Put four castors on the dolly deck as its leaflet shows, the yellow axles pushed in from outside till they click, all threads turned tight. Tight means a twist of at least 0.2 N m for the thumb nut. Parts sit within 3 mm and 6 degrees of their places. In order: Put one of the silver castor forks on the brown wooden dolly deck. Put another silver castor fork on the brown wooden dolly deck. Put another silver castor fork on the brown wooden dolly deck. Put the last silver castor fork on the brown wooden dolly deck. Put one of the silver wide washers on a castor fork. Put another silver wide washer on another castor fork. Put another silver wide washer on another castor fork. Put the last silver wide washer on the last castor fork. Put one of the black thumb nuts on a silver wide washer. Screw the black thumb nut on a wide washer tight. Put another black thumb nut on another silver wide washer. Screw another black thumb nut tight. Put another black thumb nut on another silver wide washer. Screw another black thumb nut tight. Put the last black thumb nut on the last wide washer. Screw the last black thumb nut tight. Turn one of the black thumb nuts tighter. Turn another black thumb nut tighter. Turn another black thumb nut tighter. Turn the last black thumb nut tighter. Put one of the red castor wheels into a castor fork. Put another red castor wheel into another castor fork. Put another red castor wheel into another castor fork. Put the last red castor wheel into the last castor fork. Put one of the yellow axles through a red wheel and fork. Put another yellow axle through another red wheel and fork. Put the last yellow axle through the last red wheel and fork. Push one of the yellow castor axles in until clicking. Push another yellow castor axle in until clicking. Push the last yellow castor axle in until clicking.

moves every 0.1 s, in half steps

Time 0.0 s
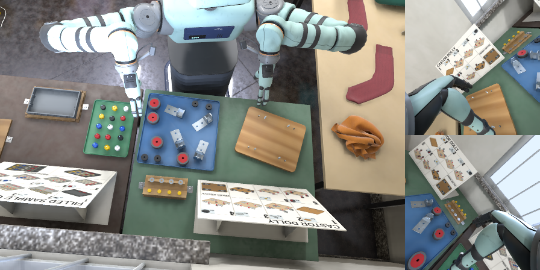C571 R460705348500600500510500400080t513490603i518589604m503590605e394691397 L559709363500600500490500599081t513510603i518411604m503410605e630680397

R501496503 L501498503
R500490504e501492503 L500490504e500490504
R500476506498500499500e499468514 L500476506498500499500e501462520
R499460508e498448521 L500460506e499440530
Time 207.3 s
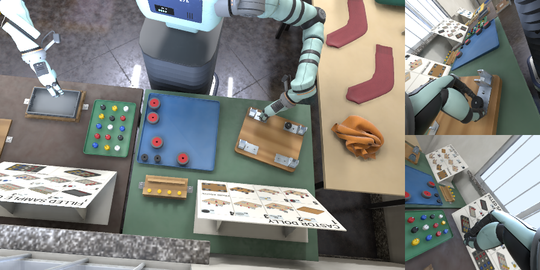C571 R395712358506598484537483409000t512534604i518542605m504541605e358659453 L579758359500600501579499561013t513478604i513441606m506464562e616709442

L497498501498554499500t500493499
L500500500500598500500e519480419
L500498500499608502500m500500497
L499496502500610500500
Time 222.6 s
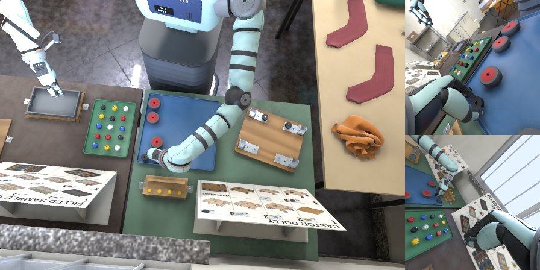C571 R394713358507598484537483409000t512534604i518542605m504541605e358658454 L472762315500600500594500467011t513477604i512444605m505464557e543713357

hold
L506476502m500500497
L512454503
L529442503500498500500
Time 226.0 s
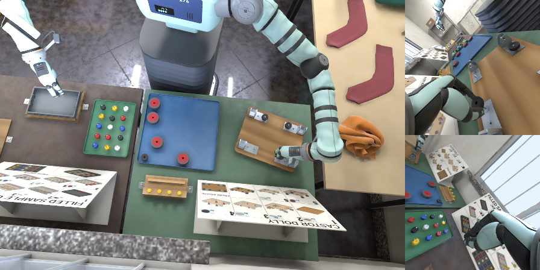C571 R395712358506598484537483409000t512534604i518542605m504541605e358658454 L590753317500600500600500492011t513477604i512444605m505463553e607701384

hold
L497496501
hold
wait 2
L501496503
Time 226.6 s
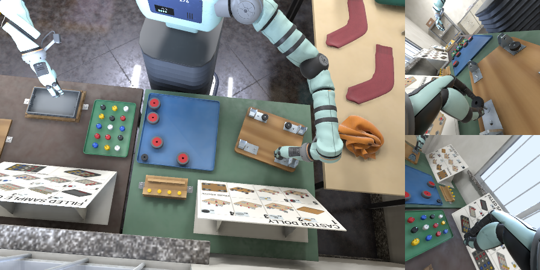C571 R395712358506598484537483409000t512534604i518542605m504541605e358658454 L589753317500600500600500492011t513477604i512444605m505463553e607701384

L503498503
L503502503
L501506503
L499508502
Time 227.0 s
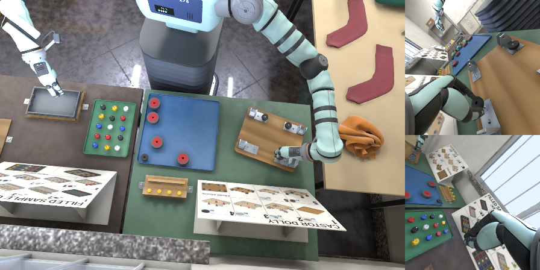C571 R395712358506598484537483409000t512534604i518542605m504541605e358658454 L590754317500600500600500492011t513477604i512444605m505463553e607701384

L499508502
L499508502
L499508502
L499508502
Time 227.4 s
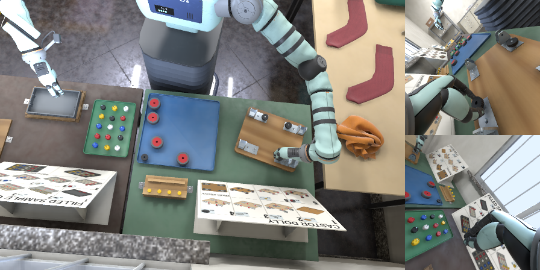C571 R395712358506598484537483409000t512534604i518542605m504541605e358658454 L590757317500600500600500492011t513477604i512444605m505463553e606702383

L499506502
L499500502
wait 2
Lt500492498i501508498
Lt500498500i500502500
Lt500501500i500499500
Lt500501500i500498500
Lt500501500i500498500
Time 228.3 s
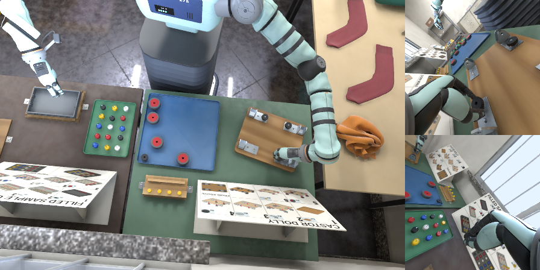C571 R395713358506598484537483409000t512534604i518542605m504541605e358659454 L590757317500600500600500492014t513479605i512443605m505463553e606703383

Lt500502500i500497500
Lt500503500
Lt500502500
Lm500501504
Lm500501506
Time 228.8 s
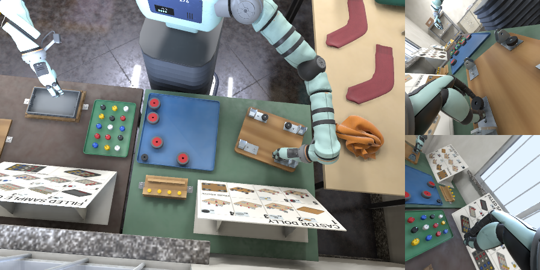C571 R395712358506598484537483409000t512534604i518542605m504541605e358658454 L590757317500600500600500492018t512482605i512440605m505463554e606703383

Lm500500507
Lm500500505
L499496502500490500500m500500504
L499496502500452500500m500500502
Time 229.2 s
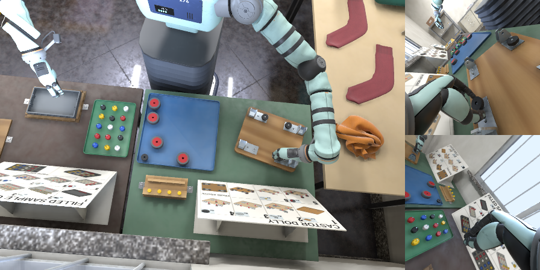C571 R395713358506598484537483409000t512534604i518542605m504541605e358658454 L590757317500600500600500495018t512482605i512440605m505464561e606703384

L501498503500416500500
L502496505500402500500
L500496504498398499500m500500501
L501496503498396499500
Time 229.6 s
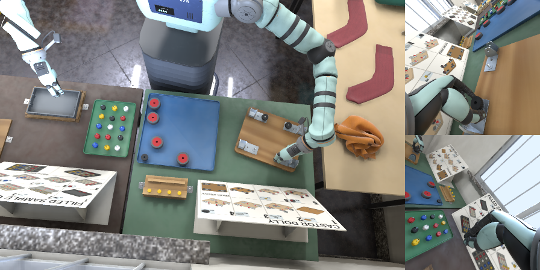C571 R395712358506598484537483409000t512534604i518542605m504541605e358658454 L590758317501600501579498561018t512482605i512440605m506464562e616699400

L500496500497398501500t500496500i500504500
L497498501497406501500i501504499e515456517
L494498504497418501500t500498500i500502500e503508519
L497496503497474501500t500498500i500502500
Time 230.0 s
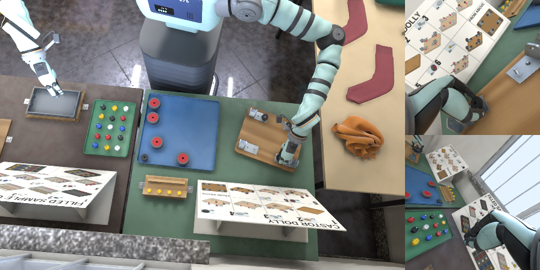C571 R395713358506598484537483409000t512534604i518542605m504541605e358659453 L590758317500600502520498598014t512479605i513442605m506464562e620692405

L502496501497544501500t501494499i501506499m500500499
L504498501500582500500i501507499m500500497
L503496499500598500500t501494498i501508498
L500494500499608502500t500494498i501508498m500500497
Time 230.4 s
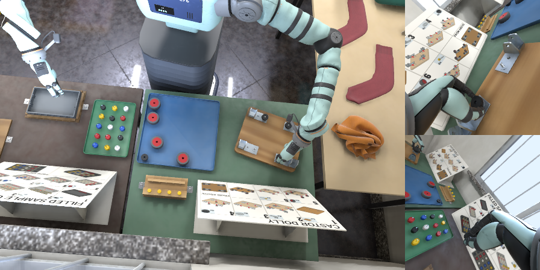C571 R395712358506598484537483409000t512534604i518542605m504541605e358659453 L590758317501600501565498576011t514477604i513443605m506464560e618695402

L497496501499610504500t499495498m500500497
L497496501499610502500t498495499
L497494503500610500500m500500497
L497494503500610500500t499497499i500504499m500500499
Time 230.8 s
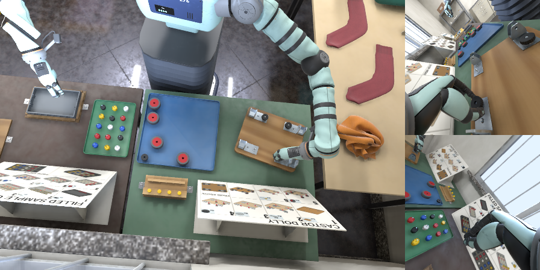C571 R395712358506598484537483409000t512534604i518542605m504541605e358658454 L590758317499600500600501502011t513477604i513444605m506464557e608703386

L499496502501610498500t501499500i500501500m500500501
L499494502501566496500t501500500i500499500
L499494502501480496500t500501500i500498500
L500496504501416498500t500502500i500498500m500500501
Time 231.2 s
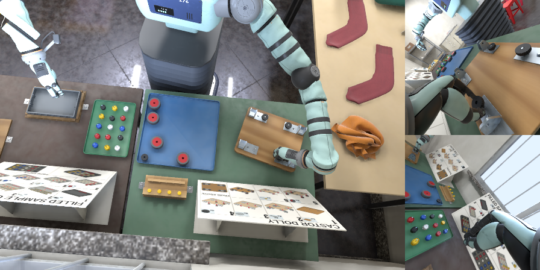C571 R394713358507599484537483409000t512534604i518542605m504541605e358658454 L590758316500600500593500464014t514479604i513442605m506464558e601702376

L502496505500394500500
L502496505500390500500
L501496503500390500500
L500498500500390500500m500500502
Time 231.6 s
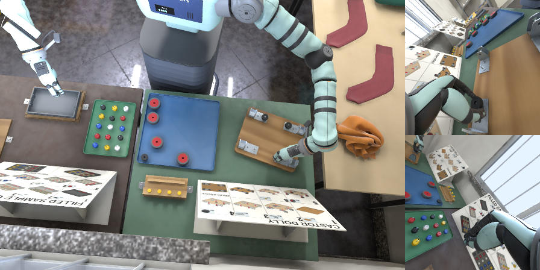C571 R395712358506598484537483409000t512534604i518542605m504541605e358658454 L590757317501600501590499544016t514480604i513441605m506464558e614701396

L500498500498390499500t499501500
L499496502497396501500t499496500i500504500m500500504
L496496505497408503500i500504499m500499502e515454517
L494496504497420501500t499499500i500502500m500499502e503506514
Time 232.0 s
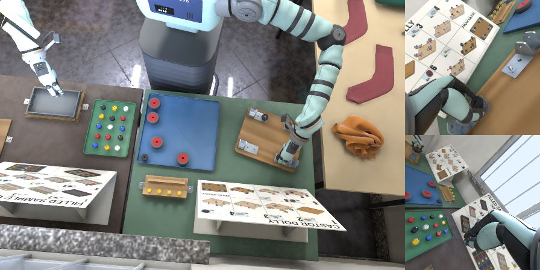C571 R395712358506598484537483409000t512534604i518542605m504541605e358659453 L590758317501600502533498594013t513478604i513442605m506464562e620689404

L497496501497474501500t500499500i501502500
L502496501497542501500t501495499i501507499m500500499
L504496501498580499500t501495499i501505499m500500497
L504496500498596499500t500495499i500506499
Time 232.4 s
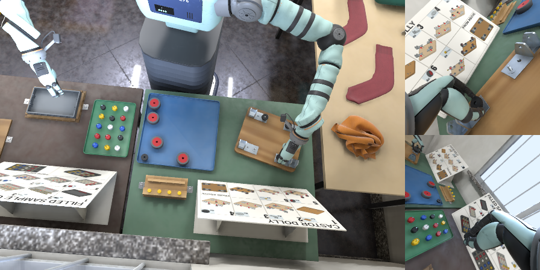C571 R395712358506598484537483409000t512534604i518542605m504541605e358659453 L590758317501600501548499588012t514477604i513443605m506463561e620691403

L500496500499606502500t499495499i501507499m500500497
L497496501499610502500t498495499i501508498m500500497
L497496501499612502500i501509498
L497496501502610501500t499494499i501508498m500500497
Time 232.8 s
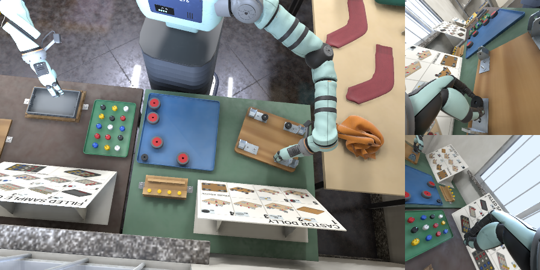C571 R395712358506598484537483409000t512534604i518542605m504541605e358659454 L590758317500600500597500524011t513477604i513443605m506463557e611702391

L497496501500610500500t500496499i501505499m500500499
L497496501501610498500t500499500i500501500m500500501
L499494502501574498500t500501500i500499500
L499494502501490498500t500501500i500498500
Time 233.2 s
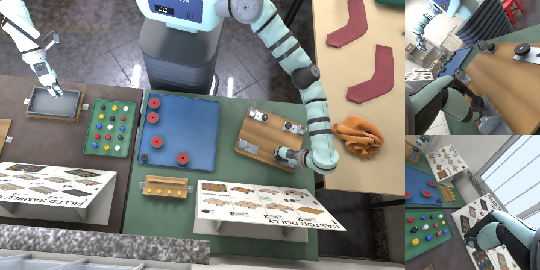C571 R395713358506598484537483409000t512534604i518542605m504541605e358658454 L590757317499600500589501454013t514478605i513442606m506463557e599702374

L499496504501422498500t499502500i500498500
L502496505501396498500t500502500i500497500
L502496505500390500500
L501496503500390500500
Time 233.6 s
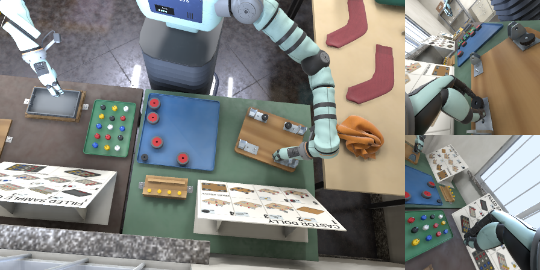C571 R395712358506598484537483409000t512534604i518542605m504541605e358658454 L590757317501600500597499522017t514480605i513440606m506463557e611702390

L500498500500390500500t500501500m500500502
L500498500498390499500t499501500m500500504
L499496502497394501500t499496500i500505500m499500505
L496496505497406503500t499496499i500504499m499500503
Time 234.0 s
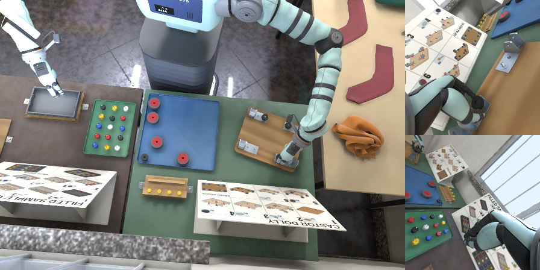C571 R395713358506598484537483409000t512534604i518542605m504541605e358659453 L591758317501600502549498587017t513481605i513440606m506463561e619690402

L494496504497418503500t500498500i500502500e505500515
L497496503497470501500t500498500i500502500e500534517
L502496501498540499500t501495499i501506499m500500499e498520506
L504498501500580500500t501493498i501508498m500500497
